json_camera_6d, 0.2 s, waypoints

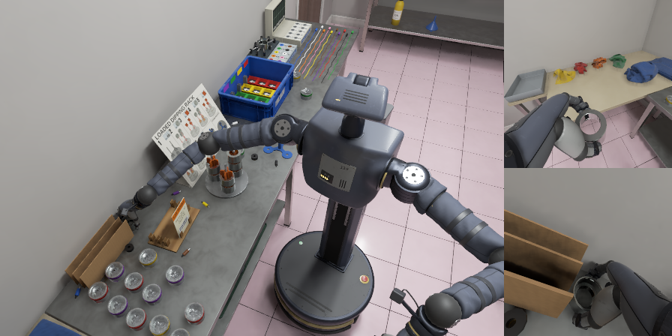R -515 230 1553, -9 81 58, -85 -36 37, 70, tips 15 5 125, 24 90 126, 6 90 125, -10 40 66, -21 39 59. L 286 465 907, -41 45 79, 41 -69 60, 56, tips 15 -11 125, 23 -83 125, 6 -82 125, -10 -43 56, -22 -41 51. Base. Camera 1305, -4 -67 -74
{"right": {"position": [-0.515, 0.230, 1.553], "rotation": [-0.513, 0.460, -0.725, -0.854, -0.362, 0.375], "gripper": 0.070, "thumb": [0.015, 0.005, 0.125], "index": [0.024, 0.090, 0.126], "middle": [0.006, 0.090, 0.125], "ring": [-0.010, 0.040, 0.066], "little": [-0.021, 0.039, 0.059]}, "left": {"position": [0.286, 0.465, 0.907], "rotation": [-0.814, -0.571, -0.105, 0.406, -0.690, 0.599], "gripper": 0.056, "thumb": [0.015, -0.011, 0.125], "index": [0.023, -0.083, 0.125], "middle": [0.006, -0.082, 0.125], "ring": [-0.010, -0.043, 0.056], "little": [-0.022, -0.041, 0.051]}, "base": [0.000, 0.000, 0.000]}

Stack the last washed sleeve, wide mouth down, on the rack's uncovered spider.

{"right": {"position": [-0.515, 0.229, 1.554], "rotation": [-0.513, 0.459, -0.725, -0.853, -0.363, 0.374], "gripper": 0.072, "thumb": [0.015, 0.003, 0.125], "index": [0.024, 0.090, 0.125], "middle": [0.006, 0.091, 0.125], "ring": [-0.010, 0.040, 0.066], "little": [-0.021, 0.040, 0.059]}, "left": {"position": [0.286, 0.464, 0.906], "rotation": [-0.814, -0.572, -0.105, 0.406, -0.689, 0.600], "gripper": 0.042, "thumb": [0.018, -0.045, 0.117], "index": [0.022, -0.066, 0.123], "middle": [0.006, -0.064, 0.121], "ring": [-0.010, -0.043, 0.056], "little": [-0.021, -0.041, 0.052]}, "base": [0.000, 0.000, 0.000]}
